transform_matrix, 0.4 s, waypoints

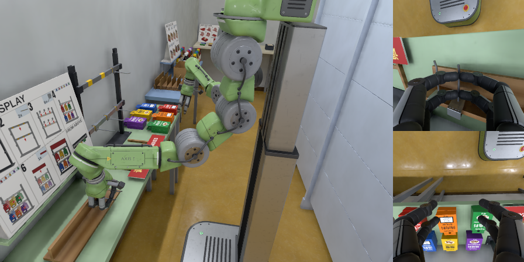R 330 -459 120, 17 0 -99, 0 100 0, 79, tips 18 -48 147, 18 47 147, -18 47 147, -18 -47 147. L 479 251 35, 3 -34 -94, 5 94 -34, 0, tips 18 8 130, 18 -7 130, -18 -7 130, -18 8 130. Base. Camera 97 903 698, 10 -88 -47, -99 -14 6
right matrix: -0.986 -0.004 0.168 0.330 -0.004 1.000 0.000 -0.459 -0.168 -0.001 -0.986 0.120; gripper: 0.079; thumb: 0.018 -0.048 0.147; index: 0.018 0.047 0.147; middle: -0.018 0.047 0.147; ring: -0.018 -0.047 0.147
left matrix: -0.998 0.049 0.032 0.479 0.035 0.939 -0.342 0.251 -0.047 -0.341 -0.939 0.035; gripper: 0.000; thumb: 0.018 0.008 0.130; index: 0.018 -0.007 0.130; middle: -0.018 -0.007 0.130; ring: -0.018 0.008 0.130
base: 0.000 0.000 0.000

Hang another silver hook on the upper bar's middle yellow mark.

right matrix: -0.986 -0.004 0.170 0.329 -0.004 1.000 0.001 -0.459 -0.170 0.000 -0.986 0.120; thumb: 0.018 -0.048 0.146; index: 0.018 0.048 0.146; middle: -0.018 0.048 0.146; ring: -0.018 -0.047 0.146
left matrix: -0.998 0.053 0.043 0.479 0.036 0.939 -0.342 0.251 -0.058 -0.340 -0.939 0.068; thumb: 0.018 0.001 0.125; index: 0.018 0.006 0.122; middle: -0.018 0.005 0.123; ring: -0.018 -0.005 0.123
